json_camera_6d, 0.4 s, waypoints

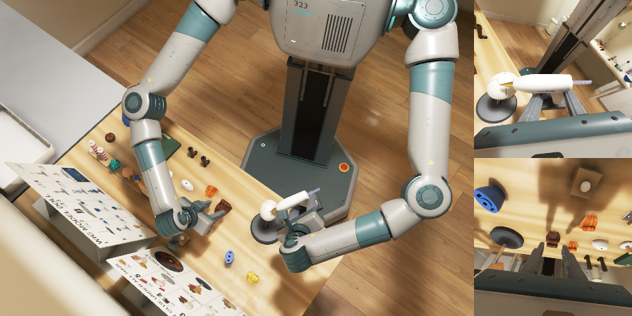R -73 166 1452, 40 -4 91, -78 -54 32, 46. L 201 128 1344, 21 -44 87, 74 -51 -43, 48. Base. Camera 1423, -3 -47 -88
{"right": {"position": [-0.073, 0.166, 1.452], "rotation": [-0.482, 0.841, 0.247, -0.777, -0.540, 0.323], "gripper": 0.046}, "left": {"position": [0.201, 0.128, 1.344], "rotation": [-0.635, -0.740, -0.221, 0.744, -0.510, -0.431], "gripper": 0.048}, "base": [0.000, 0.000, 0.000]}

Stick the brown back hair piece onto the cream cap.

{"right": {"position": [-0.071, 0.166, 1.455], "rotation": [-0.483, 0.840, 0.247, -0.777, -0.541, 0.322], "gripper": 0.046}, "left": {"position": [0.201, 0.128, 1.344], "rotation": [-0.636, -0.740, -0.221, 0.744, -0.510, -0.431], "gripper": 0.047}, "base": [0.000, 0.000, 0.001]}
